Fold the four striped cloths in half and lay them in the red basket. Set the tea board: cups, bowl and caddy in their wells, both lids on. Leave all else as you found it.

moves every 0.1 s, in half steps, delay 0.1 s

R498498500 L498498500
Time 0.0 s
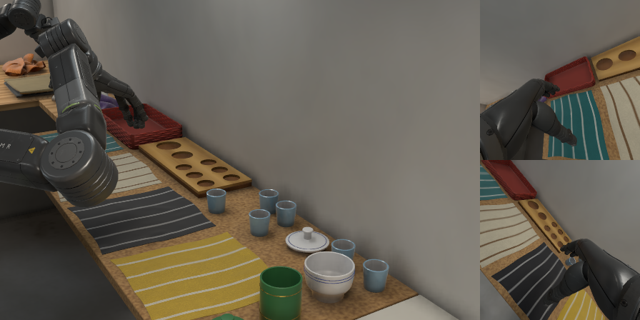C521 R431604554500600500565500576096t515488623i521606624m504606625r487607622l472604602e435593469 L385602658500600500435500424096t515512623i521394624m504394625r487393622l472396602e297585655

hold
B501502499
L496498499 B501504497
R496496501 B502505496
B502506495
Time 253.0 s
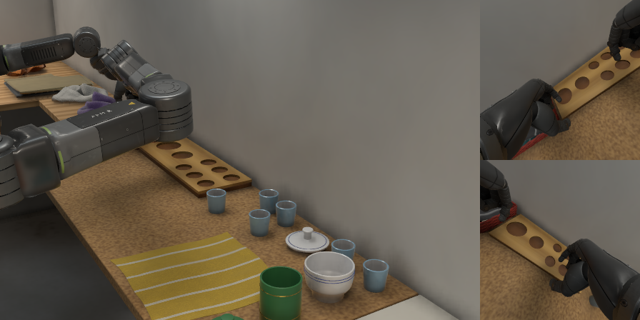C521 R450622608494599508582500557027t515518624i515575625m506544574r490540566l478539559e464582516 L428622646504599490409499459026t515481624i515425625m506457575r490460566l478461559e329586622

hold
hold
R503494476 L503492476
R506490456 L506490456
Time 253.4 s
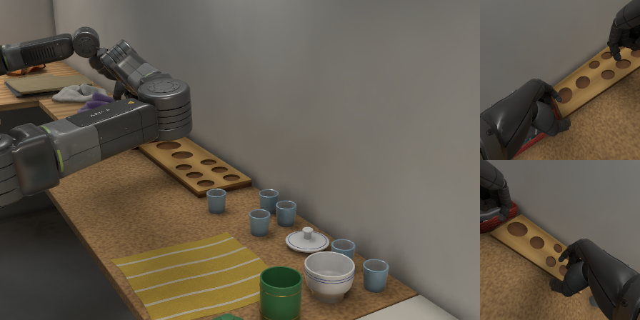C521 R450622606494599509583500556027t515518624i515575625m506544574r490540566l478539559e465582515 L428622645504599490409499459026t515481624i515425625m506457575r490460566l478461559e329586622

R512486429 L512486429
R516482409 L516482409
R519482398 L521480398
R521482398 L521482396e519482496
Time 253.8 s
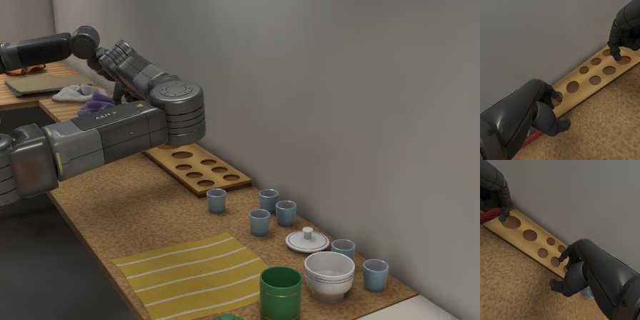C521 R453619588494599509583500556027t515518624i515575625m506544574r490540566l478539559e473581503 L432619627504599491409500459026t515481624i515425625m506457575r490460566l478461559e329585622

R521486398 L521486396e526482496
R522488401 L521488400e530482494
R523492399 L523492399e536486494
R524492401 L525492399
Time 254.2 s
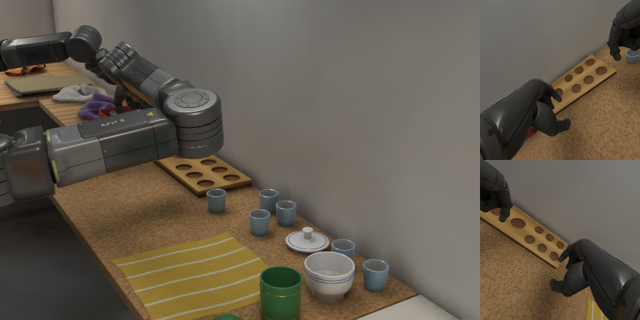C521 R458617569494599509583500556027t515518624i515576625m506544574r490540566l478539559e481581486 L436617608504599491409500459026t515481624i515425625m506457575r490460566l478461559e335581621

R524496401 L525494399
R527496399 L526496401
R529500400 L528498402
R528500402 L528500402e563484477
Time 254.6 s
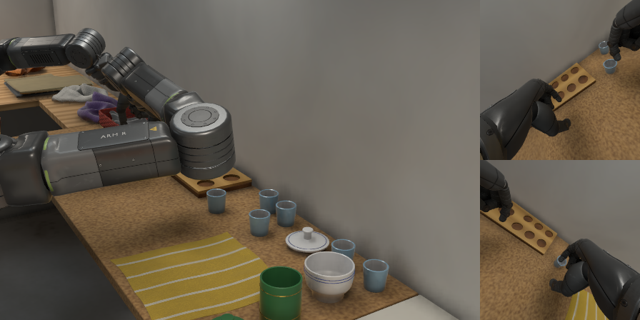C521 R463617550494599509583500556027t515518624i515576625m506544574r490540566l478539559e484583466 L442617588504599491409500459026t515481624i515425625m506457575r490460566l478461559e345579618

R530500402 L529500400e565484474
R530500402 L530500402e566482470
R530502402 L530502402
R530502404 L530500404
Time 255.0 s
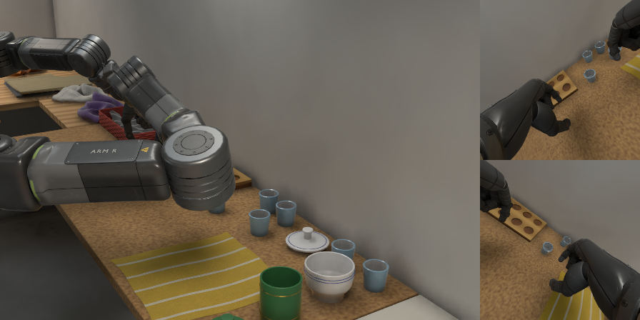C521 R469617533494599509583500556027t515518624i515576625m506544574r490540566l478539559e482585443 L447617572504600491409499459026t515481624i515425625m506457575r490460566l478461559e358575612

R529502406 L530500404
R530502404 L530502404
R530502404 L529504406
R528504404 L527506406500500498500e567488441
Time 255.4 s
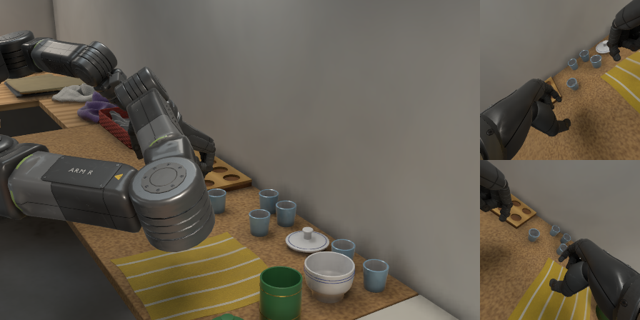C521 R476618514494599509583500556027t515518624i515576625m506544574r490540566l478539559e472589420 L454618553503600491409499459026t515481624i515425625m506457575r490460566l478461559e372574603

R527506406 L527508406
R527510406 L528510404
R529514406 L530514404
R529516406e405518419 L529516406
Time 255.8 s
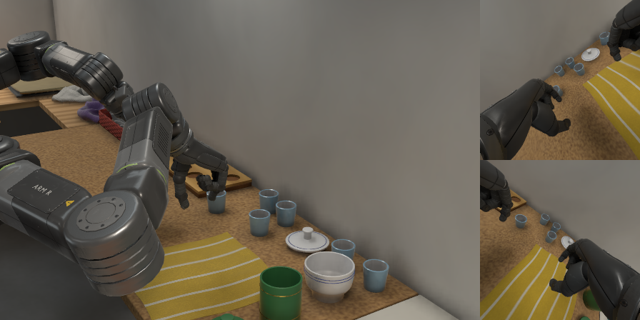C521 R481621496494599509582500557027t515518624i515576625m506544574r490540566l478539559e456591401 L460620534504600491409500459026t515482624i515425625m506457575r490460566l478461559e385573590

R530518404 L529518406
R529518408 L527520408
R523516423 L522516423e538504431
R517512444 L515512444
